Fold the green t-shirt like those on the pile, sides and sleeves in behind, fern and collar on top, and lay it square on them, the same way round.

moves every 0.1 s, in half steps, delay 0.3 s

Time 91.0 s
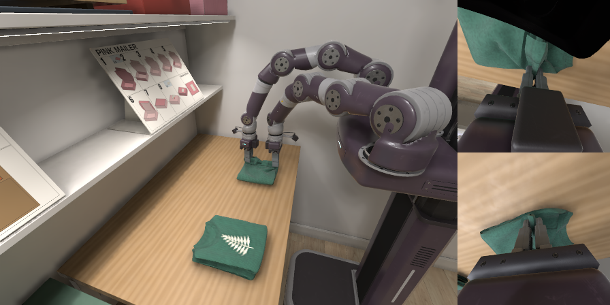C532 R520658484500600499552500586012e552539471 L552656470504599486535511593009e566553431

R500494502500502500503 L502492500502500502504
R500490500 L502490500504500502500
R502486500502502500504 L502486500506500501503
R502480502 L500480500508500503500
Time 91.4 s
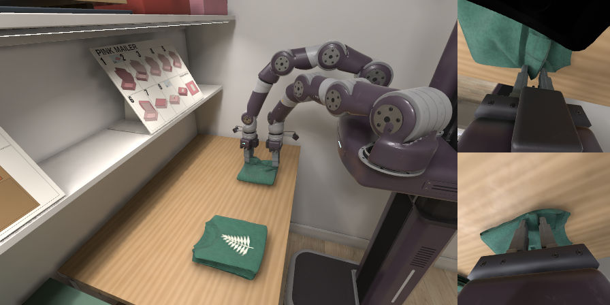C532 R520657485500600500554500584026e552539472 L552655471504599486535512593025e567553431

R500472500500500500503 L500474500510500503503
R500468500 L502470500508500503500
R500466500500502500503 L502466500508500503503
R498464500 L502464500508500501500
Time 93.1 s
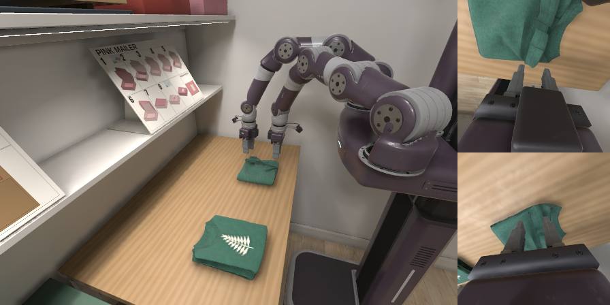C532 R519644486500600501555499583039e554528471 L552643472500600500534500594038e567533429

R496512478508496495493 L484512477510504503493
R498512480508498495500 L488512481510504503500
R499508486506498497500 L491510485
L495504490502500502500
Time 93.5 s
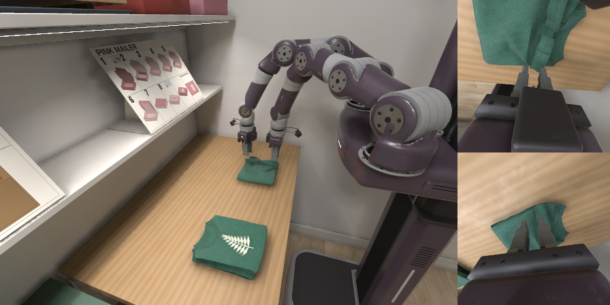C532 R518646482503600505554494584023e552530467 L549645467498600507537494593023e564531428

R500500498
R500500498502500500493 L502500498502502502493
R501508494504498498500 L500506496506502501500
R501514492506498495500 L495512492508502501500
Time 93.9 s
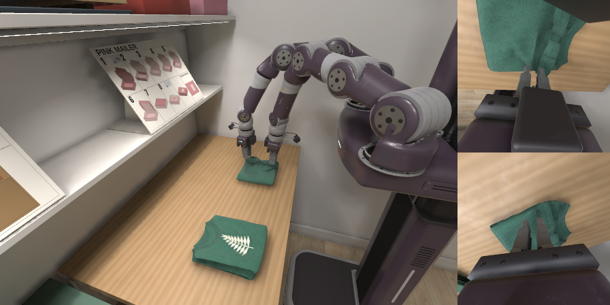C532 R517648479506599509552489585016e550532463 L547648465497599512538490592016e562531427

R499516492 L495516490
R499518492 L497518492
R499520494 L498520496
R501522494500498500503 L500524496500500500503
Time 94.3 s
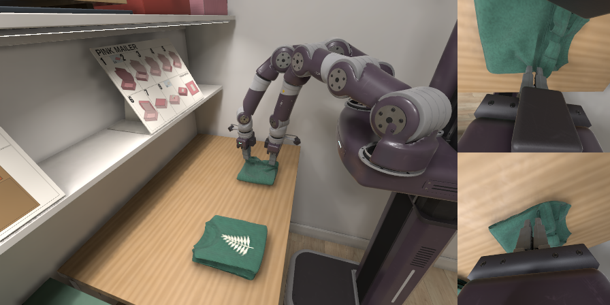C532 R517650479507599512551486585008e549535462 L546649464496599515540487591008e561531426

R502522496500498500503 L499524494500500500503
R502524496500500500495 L499524494502500500495
R502524496 L500522496
R500518496 L500518498500500502500
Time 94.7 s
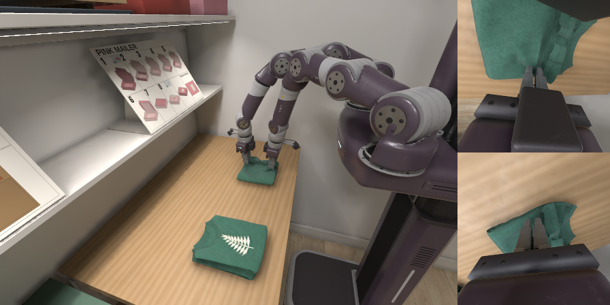C532 R517655478508599512550486585011e548539461 L546654463496599516540487591011e560536427

R502514498 L502514498
R502506500 L502508500
R502502498
hold
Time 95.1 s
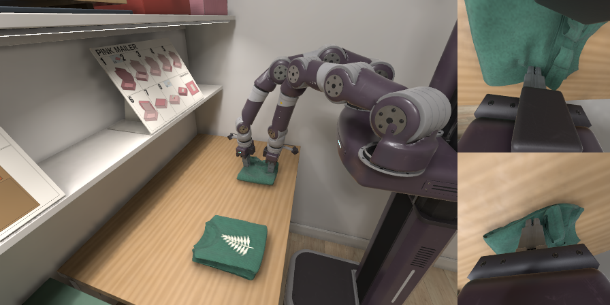C532 R517661477508599512550486585003e548545461 L545659463496599516540487591003e560540427

R502498498
hold
hold
R502502500
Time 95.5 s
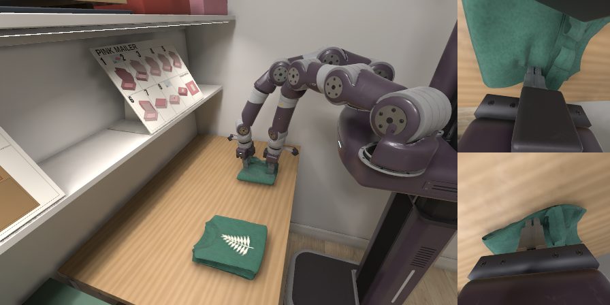C532 R517662477508599512550486585003e548546461 L545661463496599516540487591003e560541427

R502502500500500500508 L502500500500500500508
R504500504 L502500504
R505498506500500502508 L505500506500500500508
R507498505 L505498506
R507498505502500500508 L505498506500500500509
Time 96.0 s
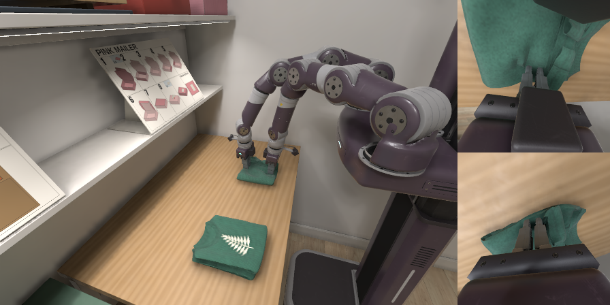C532 R517662478508599512550486585011e548546461 L545661463496599516540487591011e560542427

R505496506 L505498508
R505496506500500500509 L505500508502500500508
R507498507 L505498508
R505498508500500500508 L507498505500500500509
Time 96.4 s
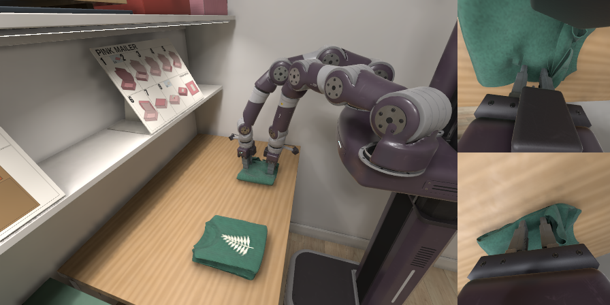C532 R518662479508599512550486585027e548545462 L546660465496599516540487591027e561542428

R505496508 L507498507
R507496507500500500509 L505500508500500500508
R507498505 L505498508
R505498506502500500508 L505498508502500500509
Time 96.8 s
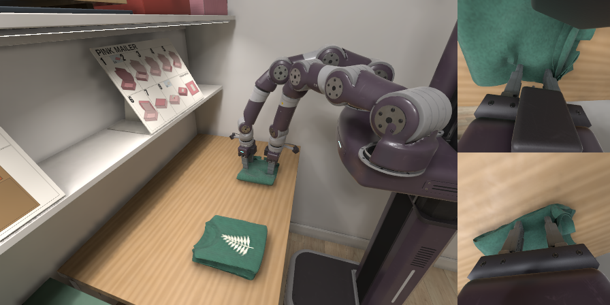C532 R519662481508599512550486585044e549545464 L547660467496599516540487591044e562542428

R507496505 L505498508
R507496505500500500508 L505498506500500500508
R507498507 L505498508
R505498508500500500509 L505498508500500500509
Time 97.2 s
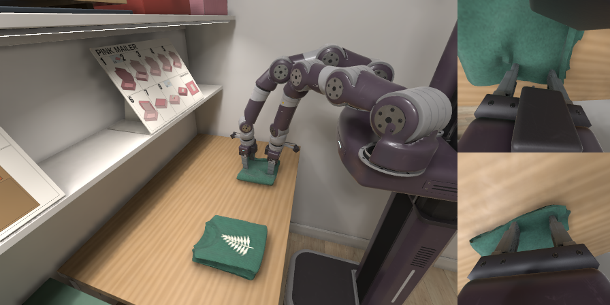C532 R520662483508599512550486585061e549544465 L548660469496599516540487591061e563543429

R505496506 L505498508502500500500
R507496505502500500508 L507498507502500500508
R507498505 L507498507
R505498506 L505500506
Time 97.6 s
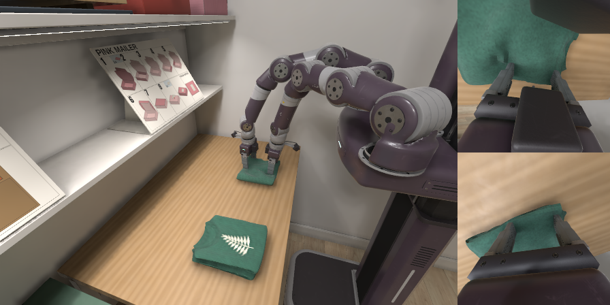C532 R521661485508599511550486585078e550544467 L549660471496599515540488591078e564543429

hold
hold
R502498498
hold
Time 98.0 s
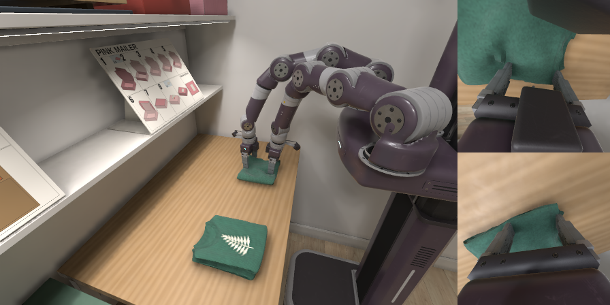C532 R522661486508599512550486585086e550543468 L549660472496599516540487591086e564544430

R502496498 L502498498502500500497
R502492498 L502494498502500500496
R500488498500500500497 L502488500
R500480498500500500497 L500480498
R500472498 L500474498
R500468496 L502470496
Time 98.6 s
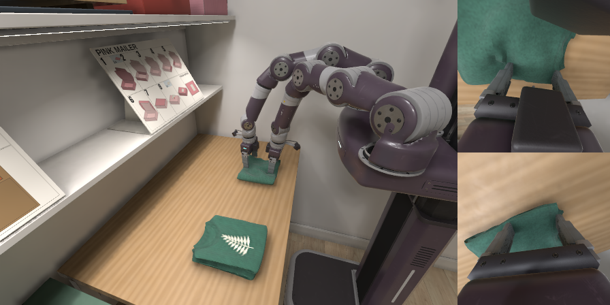C532 R522660486508599512550486585086e550543468 L549659472496599516540487591082e564543430

R499468494500500500496 L501470494500500502497
R497472494 L499474494
R497476490500498500495 L499476490502500500495
R490478481502496500500 L496478482502500500500
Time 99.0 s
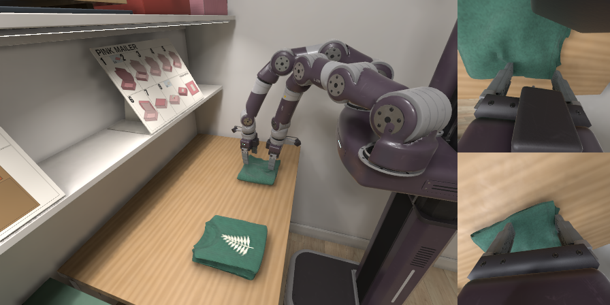C532 R522654486508599512550486585079e551538467 L549653472495599517540487591079e564538429

R490484477502496500500 L496484480502498502500
R495490486 L499492488
L499496494
R499498494500500500496 L499496494500500500496
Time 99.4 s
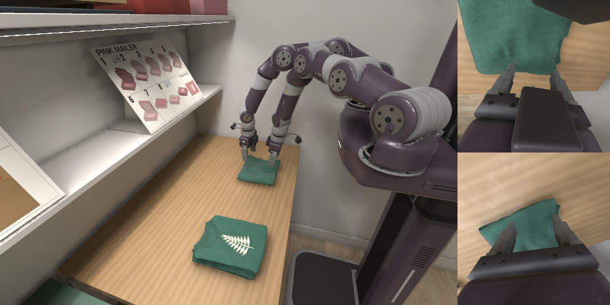C532 R520650483507599513549485586074e551533465 L549649469495598518540486591074e564533428

R492492479500498500500 L496492480500498500500
R487488465500496500500 L493488467
R491490473 L496490474
hold
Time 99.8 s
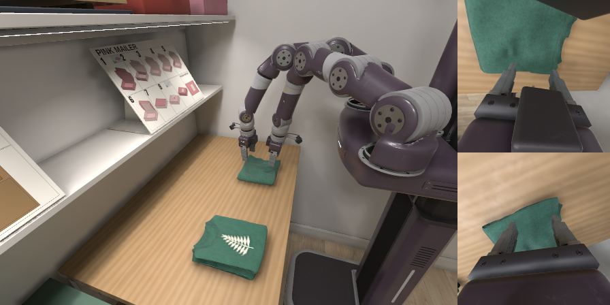C532 R519649482507599513548485586070e551533464 L548648468494598518539485591070e564531427

hold
R502498500500500500495 L502498500500500500495
R494496482502498500500 L497496484
R486492463502496500496 L493492465502498500493
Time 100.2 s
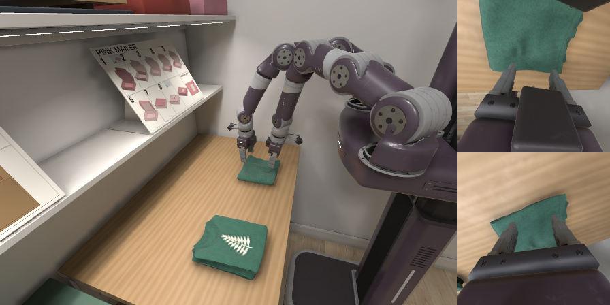C532 R517647477507599513547485587070e550532460 L547646464494598518539485591070e562528426

R484492453502494500500 L490494459
R487498451500492500496 L485494465502496502496
R500498500500500500500 L504500498500500500500
hold
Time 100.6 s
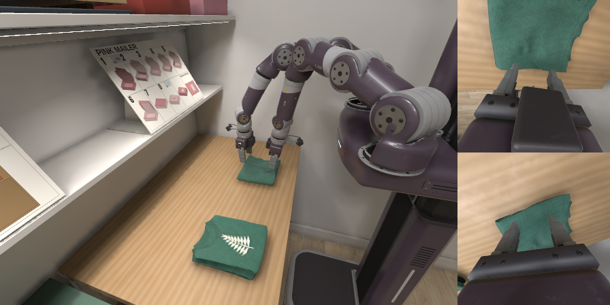C532 R515646474507599514546484587061e549531458 L547646459494598518538485591062e561527425

L502498498
R502498498
hold
hold
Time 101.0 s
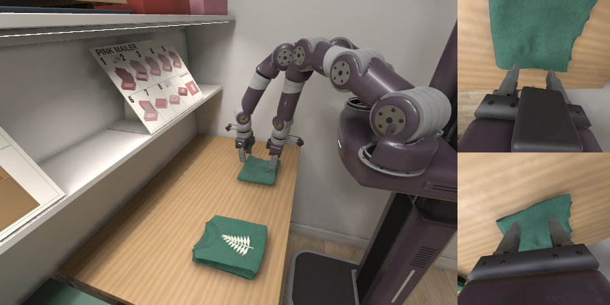C532 R515646474507599514546484587057e549531458 L547646459494598518538485591058e561526425

L500498498
L496498496
L491498495
L489498493
L489498489
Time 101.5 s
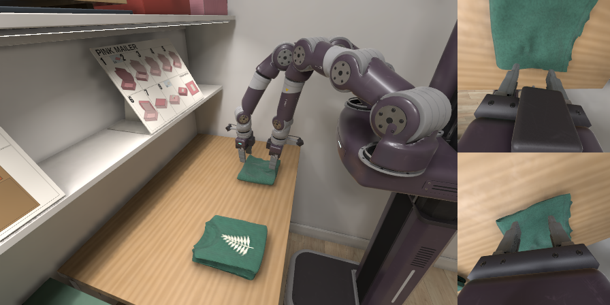C532 R515646474507599514546484587057e549531458 L547646459494598518538485591058e561526424

L489500485500498498500
L488502479
L487502473
L491502469500498500500
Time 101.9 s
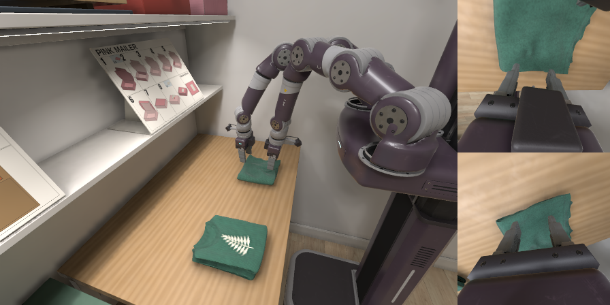C532 R515646474507599514546484587057e549531458 L545646458494598518538485591058e560526423

L495502466
L497504464
L499504464
L501504468500498500500
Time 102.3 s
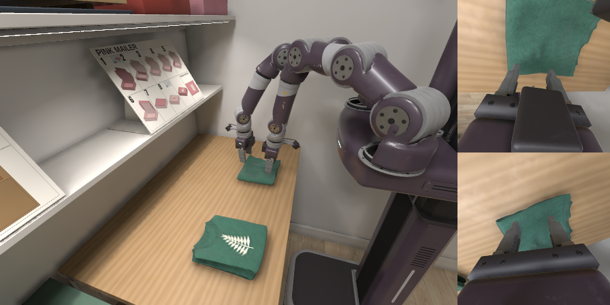C532 R515646474507599514546484587057e549531458 L542647453495598518536485592058e557527420

L502504474
L502502482
L503500490
hold
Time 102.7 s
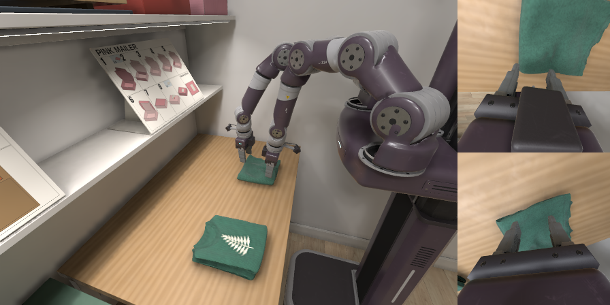C532 R515646474507599514546484587057e549531458 L541648446495598518536485592058e557527414

hold
hold
hold
hold
Re498502500 Le501504494
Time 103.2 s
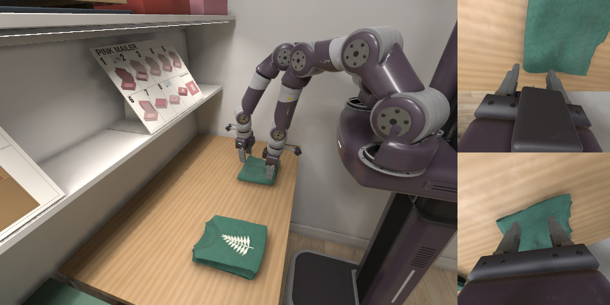C532 R515646474507599514546484587057e549531458 L541649444495598518535485592058e557528413

L502498496
hold
hold
hold
hold
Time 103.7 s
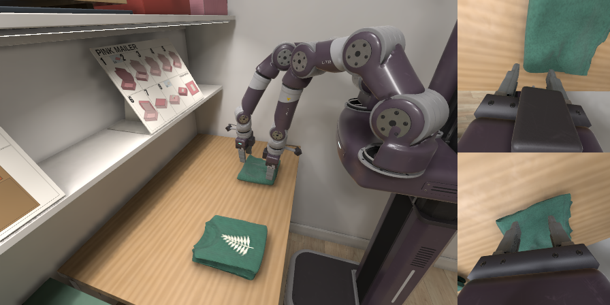C532 R515646474507599514546484587057e549531458 L542649443495598518535485592058e558528412

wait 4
R502498502 L502498500 B500500501
R505498506500502500500 L502498504500502500500 B499500504
R507498507 L505498506 B499500506
R509498509500504500500 L507498507500504500500 B499500508
R511498515500504500500 L505498512 B499500511
R511498517500504500500 L505500512500506500500 B498499513
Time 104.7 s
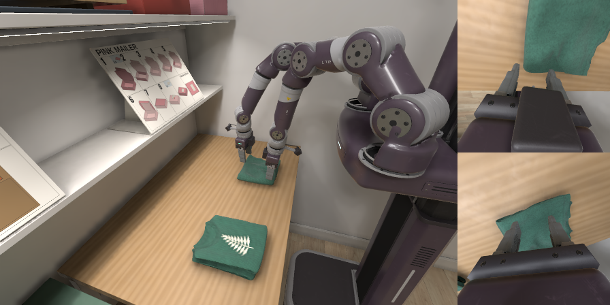C532 R515646474507599514546484587057e549531458 L541649444495598518536485592058e558528412

R513498519500506500500 L507498516500506500500 B498499514
R515498523500508500500 L509498518500506500500 B498500516
R515498525502508500500 L509498520500508500500 B497500518
R517496527502508500500 L509498520502508500500 B497499519
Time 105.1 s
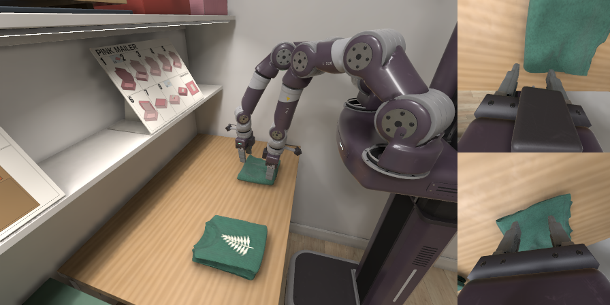C532 R515647474507599514546484588057e548531458 L541649443495598518536485592058e558528412

R519496530500508500500 L508498522502508500500 B497499520
R520498532500508500500 L510498524500508500500 B497500522
R520500532500508500500 L510498524500508500500 B497500523
R519498533502510500500 L509498524500510500500 B497499523
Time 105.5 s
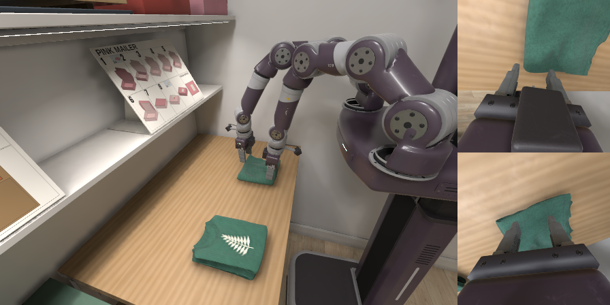C532 R515646474507599514546484587057e547530458 L542649444495598518536485592058e559529411

R521496531502510500500 L511498527502510500500 B497499523
R522496533500508500500 L510496527502508500500 B496499523
R521498534500508500500 L510498525500508500500 B496499523
R521498530500510500500 L512498525500510502500 B497500523
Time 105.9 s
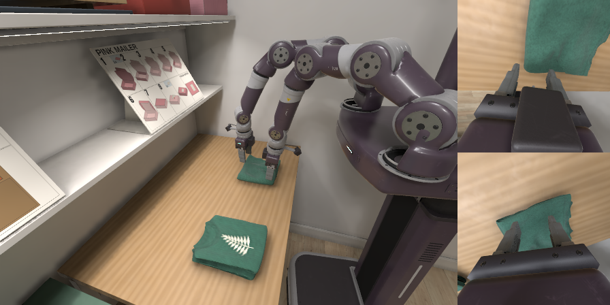C532 R515647474507599514546484587057e546529458 L541649443495598517536485592058e561530410

R519498530502510500500 L511498523500510500500 B497500522
R516498528502508500500 L507498521502508500500 B497499521
R518498529500508500500 L509498522502508500500 B497499520
R518498527500506500500 L511498520500508500500 B497500519
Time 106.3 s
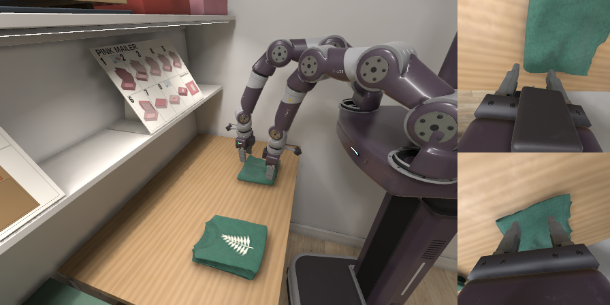C532 R515646474507599514546485587057e544528458 L542649444495598517535486592058e563531408

R516498523500506500500 L509498518500506500500 B497500517
R514496519502506500500 L507498514500506500500 B498499515
R513498517502506500500 L505498513502506500500 B499499514
R511498517 L505498513502504500500 B499500512
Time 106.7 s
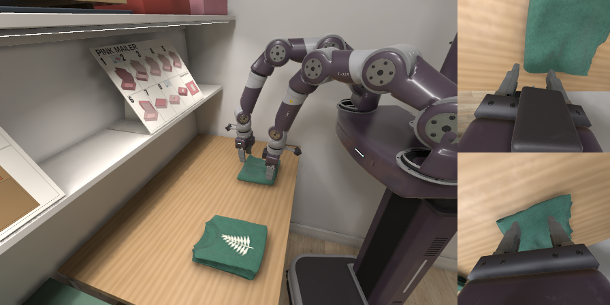C532 R515647474506599514546485588057e543528458 L541649444495598517535485592058e565532407

R507498514500504500500 L506498510500504500500 B498500509
R506496508 L505498505 B498500507
R507496504 L503498503 B499500505
R505498503
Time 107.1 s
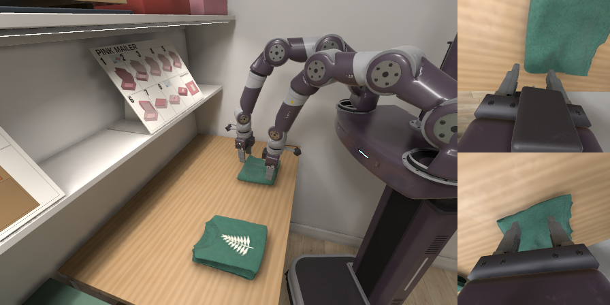C532 R515647474506599514546485588057e542527458 L541649443495598518535485592058e566533405

hold
L502498499
hold
hold
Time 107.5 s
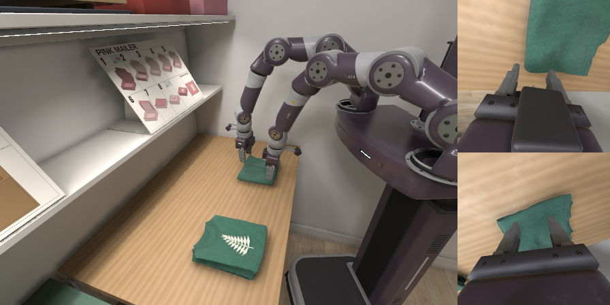C532 R515646474506599514545485588057e542527458 L541649443495598518535485593058e567534405

hold
hold
R500500494
R497500487500498500497
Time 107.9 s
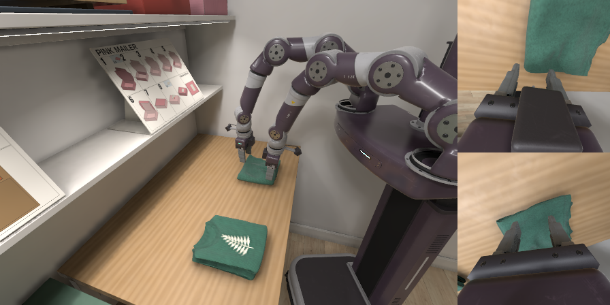C532 R515646474506599514545485588057e542527458 L541649443495598518535485593058e567533405

R497502481
R494504474500496500500
R493504471
R493504471500496500500
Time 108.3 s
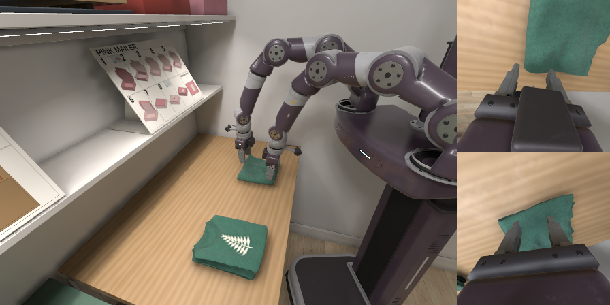C532 R514647473506599514545485588054e542528457 L541649443495598518535485593058e567533405

R493504471
R493504471499496502497
R493504471
R493504471500496500500
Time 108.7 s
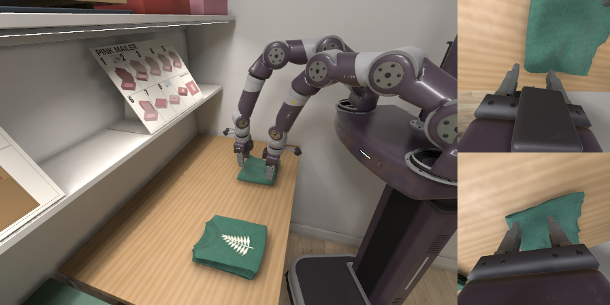C532 R513648467506599515542484589054e541529453 L541649443495598518535485593058e567533405

R493504471
R493504473500496500500
R495504478
R498502485
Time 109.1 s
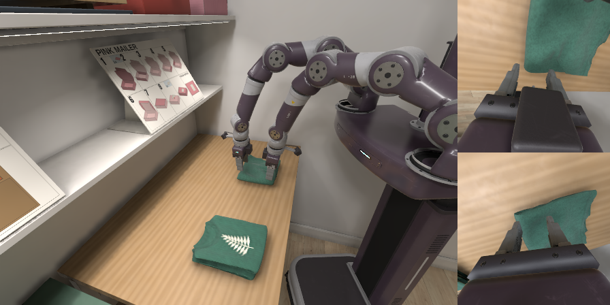C532 R511650461505599515540484591051e540531449 L541649443495598518535485593058e567533405

hold
hold
R502498499
hold
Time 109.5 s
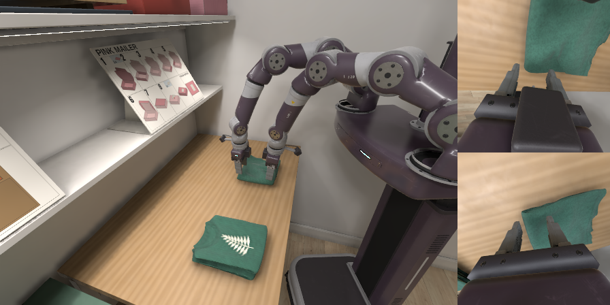C532 R509651457505599515538484591051e539532445 L541649443495598518535485593058e567533405

hold
R503502497 L502502499
R503506497 L502506499500500500497
R501510496502498501500 L500512500501500498500
R501512496 L500516500
R503514497 L500516500501500498500
R503516497501500498497 L499516502501498496497
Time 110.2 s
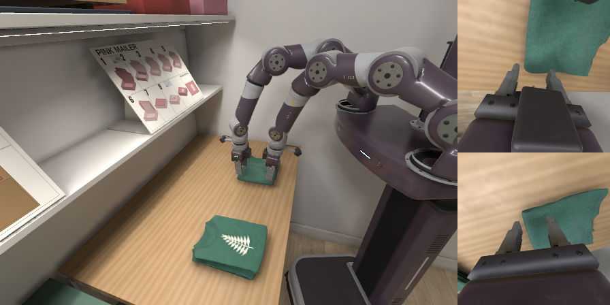C532 R509652457505599515538484591051e539533445 L541649443495598518535485593055e567534405

R503516497 L500518500
R503516497 L500518500501500498500
R501514496500498500500 L500516500501500498500
R503514497 L499516502501500498497
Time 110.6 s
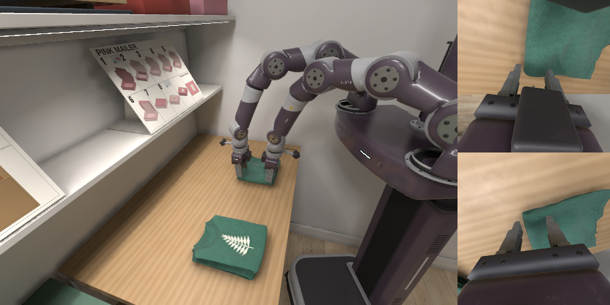C532 R509655456506599516537483591048e538536445 L541654444497598518534484593052e566539406

R503514497 L499518502501500498500
R501514498 L500518500501498498500
R501512498502498499500 L500512500
R503506497 L502508499502500499500
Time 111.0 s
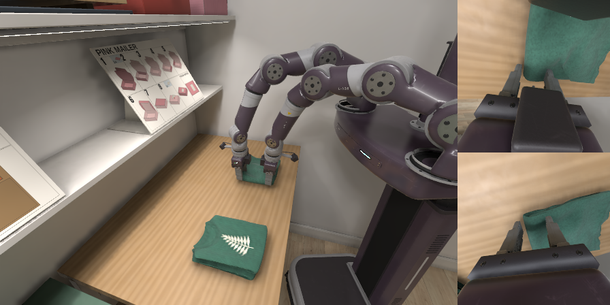C532 R510659456507599516536483592048e538540444 L541658444499598518533484593049e565543406

R503502497500500500500
L502500499
hold
hold
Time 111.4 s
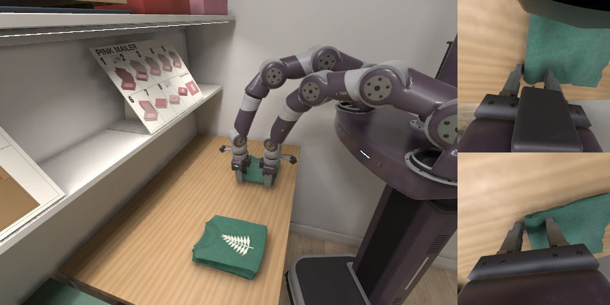C532 R510662455507598517536482592048e537543444 L540661445501598518533483593049e565547406

hold
R502500501 L501500498
R502502501 L502502499
R502504499 L502504499
R502504499 L502504501
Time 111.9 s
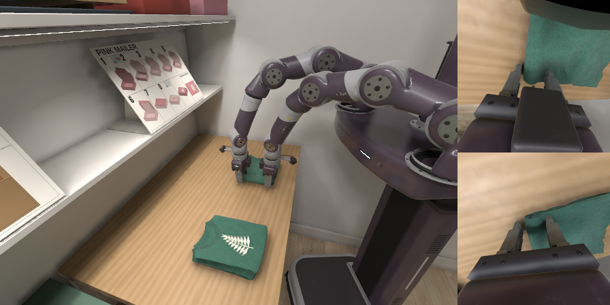C532 R510662455507598516536482592048e537543444 L540661445501598519533482593049e565547406

R502504501 L502504501
R502504501 L502504499
R502504499
R502504499
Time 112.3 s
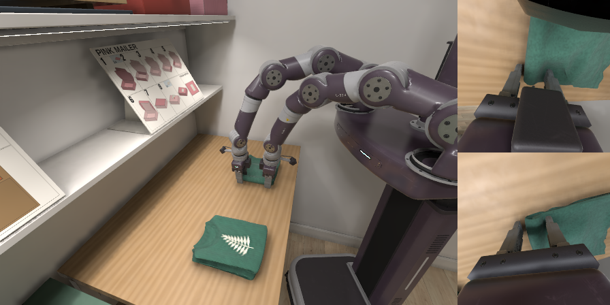C532 R510664456507598516536482592048e537544444 L540662445501598519533482593049e565548406

L501502498
L501504498
hold
hold
hold
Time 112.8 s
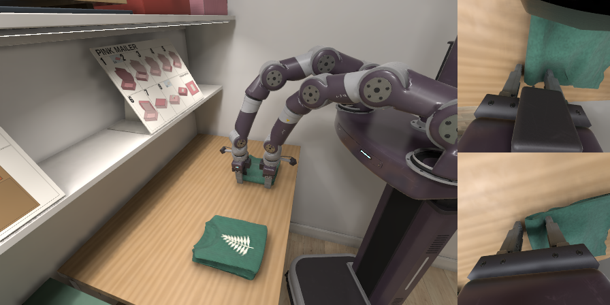C532 R510664456507598516536483592048e537545444 L540663445501598519533482593048e565549406

R502504501500500500495 L502504499500500500494
hold
hold
R502502499
R502502499502500499494 L501502498499500502493
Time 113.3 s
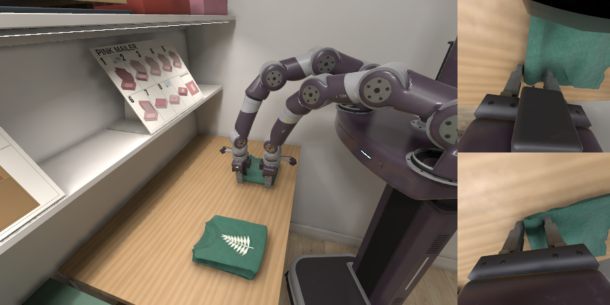C532 R510664456506599516536483592043e537545444 L540663445501598518532482593043e565549406

hold
R502502499500500500500 L502504499
R502504499
R502504499500500500494 L501502498500500500495
